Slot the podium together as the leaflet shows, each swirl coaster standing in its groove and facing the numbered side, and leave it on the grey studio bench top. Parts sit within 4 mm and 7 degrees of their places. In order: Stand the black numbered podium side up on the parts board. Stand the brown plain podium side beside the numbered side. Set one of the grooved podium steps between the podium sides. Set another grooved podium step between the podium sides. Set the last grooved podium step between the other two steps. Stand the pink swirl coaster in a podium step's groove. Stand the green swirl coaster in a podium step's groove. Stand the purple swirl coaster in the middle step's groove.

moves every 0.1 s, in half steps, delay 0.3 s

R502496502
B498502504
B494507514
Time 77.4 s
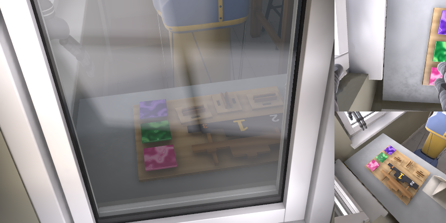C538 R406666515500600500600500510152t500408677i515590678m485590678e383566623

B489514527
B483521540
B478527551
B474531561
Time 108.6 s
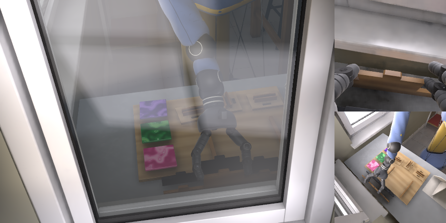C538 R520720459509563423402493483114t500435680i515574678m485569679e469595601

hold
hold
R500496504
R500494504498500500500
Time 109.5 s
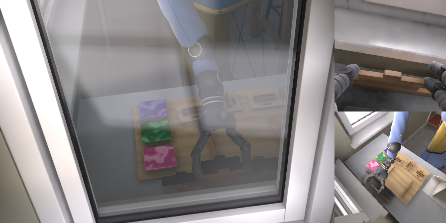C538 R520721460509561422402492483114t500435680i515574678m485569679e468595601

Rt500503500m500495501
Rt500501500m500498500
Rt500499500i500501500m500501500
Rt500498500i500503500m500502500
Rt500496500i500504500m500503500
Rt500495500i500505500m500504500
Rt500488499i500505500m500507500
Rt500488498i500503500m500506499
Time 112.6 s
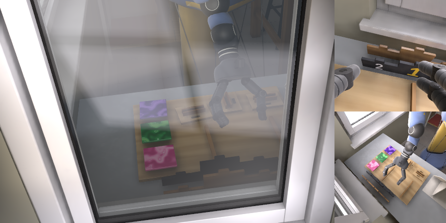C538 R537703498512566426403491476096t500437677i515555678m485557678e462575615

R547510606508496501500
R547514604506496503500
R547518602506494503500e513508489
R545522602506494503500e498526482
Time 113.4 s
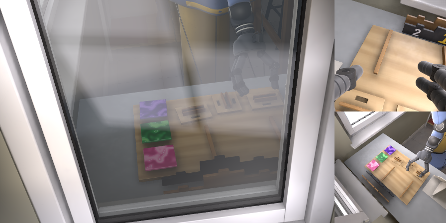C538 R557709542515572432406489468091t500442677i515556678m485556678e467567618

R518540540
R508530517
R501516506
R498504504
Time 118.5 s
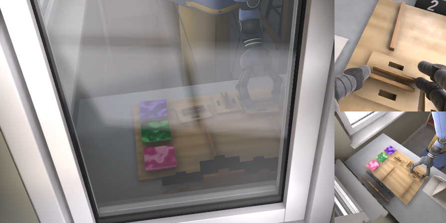C538 R562728549510575434404489473078t500455677i515556678m485554678e482578605

R502486500
R500492502
hold
hold
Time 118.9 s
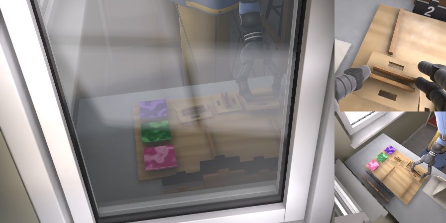C538 R562722550510575434405489473078t500455677i515556678m485554678e481574608

R500486500
R499474492
R495464468
R492458443500498500500
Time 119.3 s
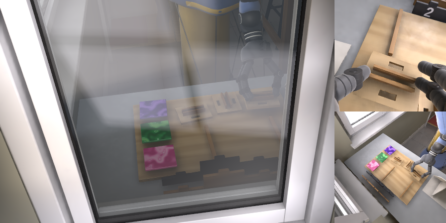C538 R562722549510575434404489473078t500455677i515556678m485554678e480574608

R488456423500496500500
R487458411
R486464405500498500500
R486468403500496500500
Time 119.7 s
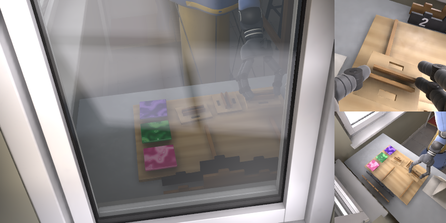C538 R561714540510575434405489472078t500455677i515556678m485554678e475572611

R484472401
R486476403500498500500
R486482403500496500500
R486488401
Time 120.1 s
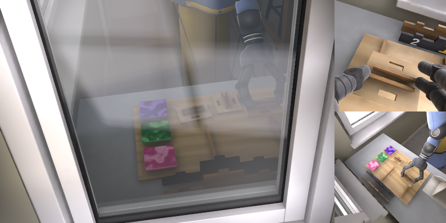C538 R557708519512575435405489469078t500455677i515556678m485555678e469574612

R483496399498498498500
R484504403498498500500
R484510405498496500500
R487514411e527548465
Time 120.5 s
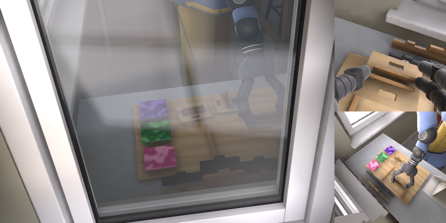C538 R554705497513576436406489467078t500455677i515556678m485555678e470578609

R488522425
R492528443500498498500
R497526468
R497522490498500500500
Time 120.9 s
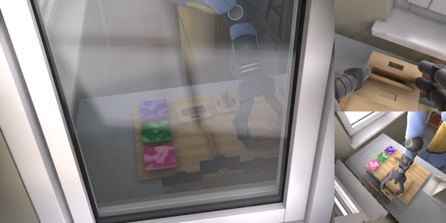C538 R551709476514576437407489466078t500455677i515556678m485555678e476585603

R500512502
hold
hold
hold
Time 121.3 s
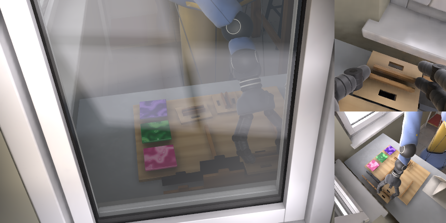C538 R550715469515576437407489465078t500455677i515556678m485555678e480590599

R496500504
R494504505
R496504504
R498504504
R500504502
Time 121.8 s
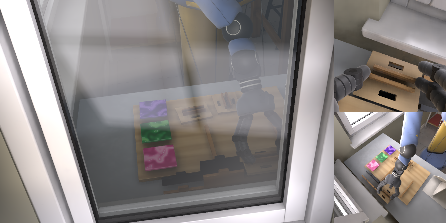C538 R549716469515576437407489465078t500455677i515556678m485555678e480591599

R500504502
R500502504
R498500504
hold
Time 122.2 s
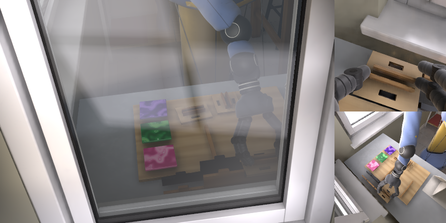C538 R549718469515576437407489465078t500455677i515556678m485555678e480592599

hold
hold
R500498502
R500500502
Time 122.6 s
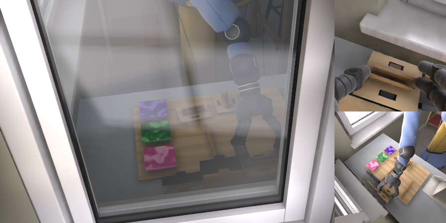C538 R549719470515576437407489465078t500455677i515556678m485555678e480592598

R500502504
R500504504
R500504502
R500500502
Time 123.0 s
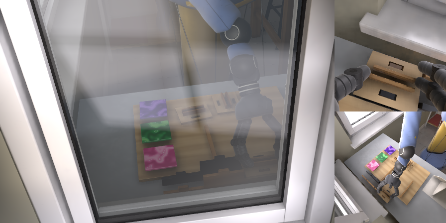C538 R549719469515576437407489465078t500455677i515556678m485555678e480593598

hold
hold
hold
R500498502t500504500m500495500
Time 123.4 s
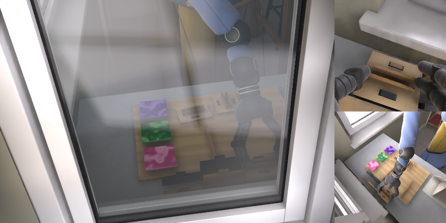C538 R549721469515576437407489465078t500455677i515556678m485555678e480593598

Rt500499500m500499500
Rt500498500i500502500m500502500
Rt500497500i500503500m500503500
Rt500496500i500505500m500504500
Rt500491500i500505500m500506500
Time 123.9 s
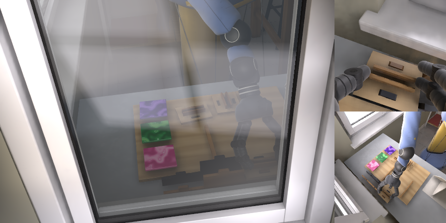C538 R549721469515576437407489465079t500455677i515556678m485555678e480594598

Rt500490499i500501500m500503500
Ri500497500m500499500
Ri500495500m500496500
Rt500499500m500496500
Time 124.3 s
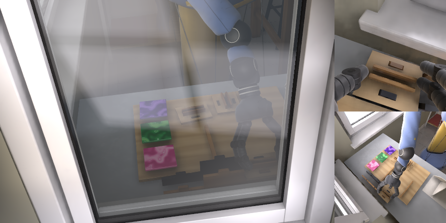C538 R549721469515576437407489465087t500450677i515560678m485559678e480594598

hold
hold
R500482504
R499466506
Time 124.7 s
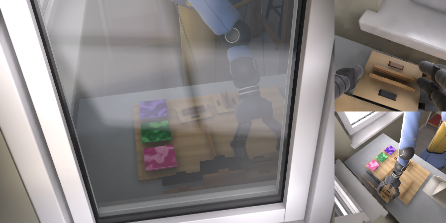C538 R549721469515576437407489465092t500442677i515557678m485557678e480594598

R498454516500506500500
R495454531502516500500e497484508
R495464545502526498500
R492478557504534498500
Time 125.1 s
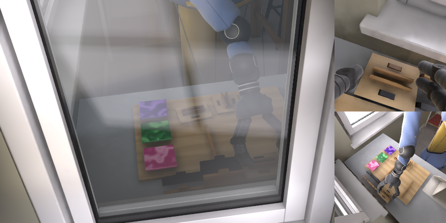C538 R548717470515576436407489465092t500442677i515556678m485557678e480592599

R491486563506538497500
R491490565506538497500
R489496564504538500500
R487500566504538500500
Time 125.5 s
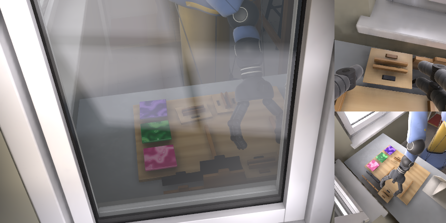C538 R547711480504577436402492485092t500442677i515556678m485556678e478586602

R489502566506540497500
R489500566506540497500
R489500566506540499500
R491500563506538499500e533504489
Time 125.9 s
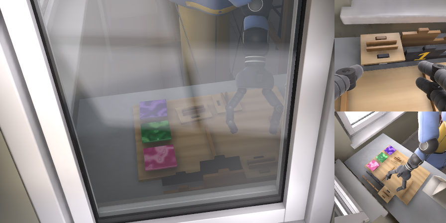C538 R543711493488578439401494512092t500442677i515556678m485556678e482582603

R491502565506538497500e519518486
R487502564506540497500e521516488
R487502564506540497500e529508489
R489500566506538497500e529504491
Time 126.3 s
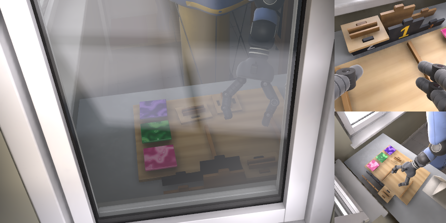C538 R541711507474581447408496538092t500442677i515556678m485556678e488580603

R489500566506540499500e527506491
R487500564506540499500
R489500564506538497500e528500495
R487502564506538497500e526494499
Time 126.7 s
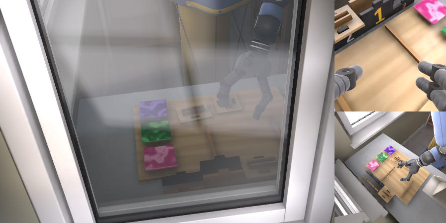C538 R538712520464583458422497562092t500442677i515556678m485556678e491580602

R487500564506540497500e526492499
R487500564506540497500e533484505
R489500564506538497500e523490504
R487500566508540497500e506502499
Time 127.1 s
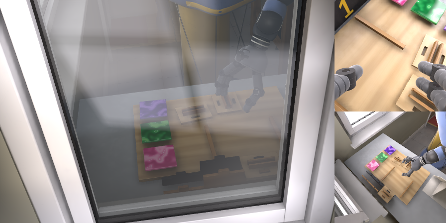C538 R535713534456585472442496582092t500442677i515556678m485556678e495579602

R487504564508540497500e510494501
R486508562506538497500e512494501
R490516555504534498500e499508494
R491526545504528498500
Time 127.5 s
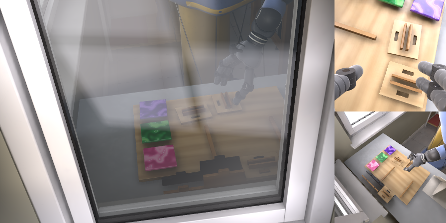C538 R532713547452587489468495594092t500442677i515556678m485556678e497575604

R493530527504516498500
R497528512
R501516506502502500500
hold
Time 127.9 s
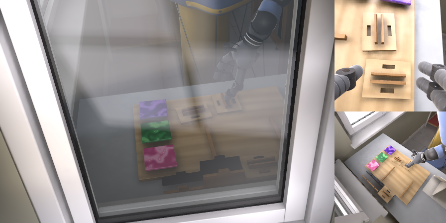C538 R530718558453588501489493599092t500442677i515556678m485556678e497575604

hold
hold
hold
hold
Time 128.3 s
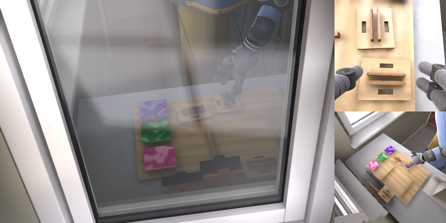C538 R530721558453588503490492599092t500442677i515556678m485556678e497578602

R502506502
R504516500
R504522500
R504524500500502500500
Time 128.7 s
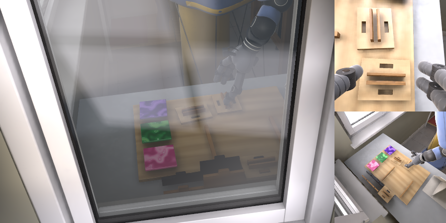C538 R529722558453588503490492599092t500442677i515556678m485556678e497578602

R502522502
R500518502
hold
hold
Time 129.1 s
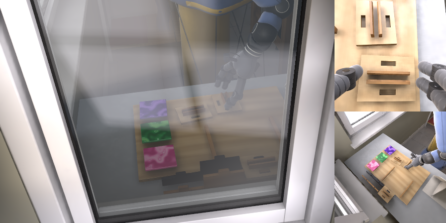C538 R530727557453588503491491599092t500442677i515556678m485556678e499581600

R500496504
hold
hold
hold
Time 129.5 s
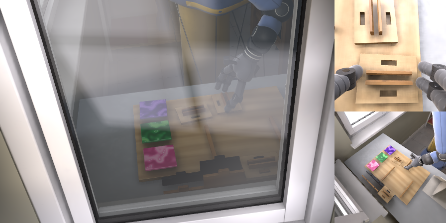C538 R530729557453588503491492599092t500442677i515556678m485556678e500582599

Rt500511500m500492500
hold
Rt500510500m500492500
Rt500510500m500493500
Rt500511499m500492500
Rt500511499
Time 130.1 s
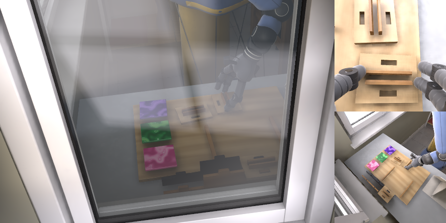C538 R530729558453588503491492599082t500449677i515556678m485551678e499582599

Rt500511499
hold
Rt500510499m500490499
Rt500509499
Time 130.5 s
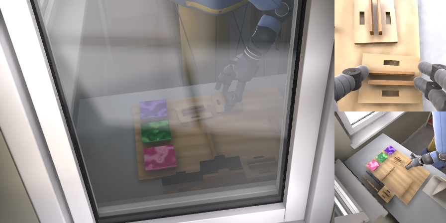C538 R530729558453588503491492599079t500452677i515556678m485552679e499582599

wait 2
R500490502
R500482502
R502470502
R500464504
R500468504
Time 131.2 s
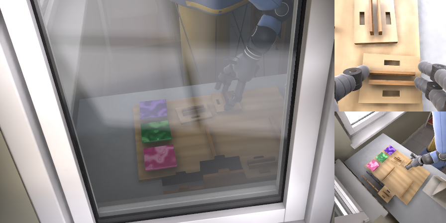C538 R530729558453588503491492599079t500453677i515556678m485553678e499582599

R500476502
hold
R500494502
hold
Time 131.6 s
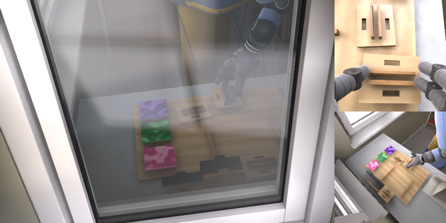C538 R530723558453588503491492599079t500453677i515556678m485553678e498579601

hold
R500484500500498500500
R497472492500494500500
R487464471498484500500
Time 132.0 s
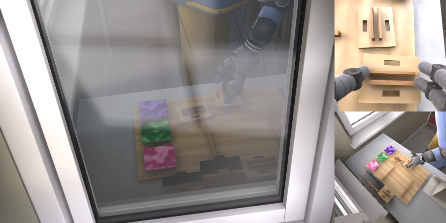C538 R530722557453588503491492599079t500453677i515556678m485553678e498578602

R476464448498474500500
R471466435500468500500e485494508
R468466425500464500500
R466468425498462500500
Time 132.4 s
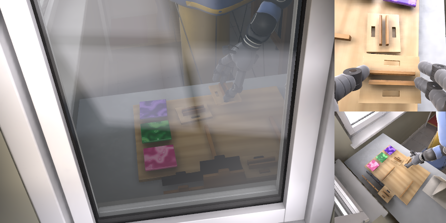C538 R528716553453588499483492598079t500453677i515556678m485553678e497575604

R466470425498462500500
R466472425498462500500
R466476425498462500500
R466478423498460500500
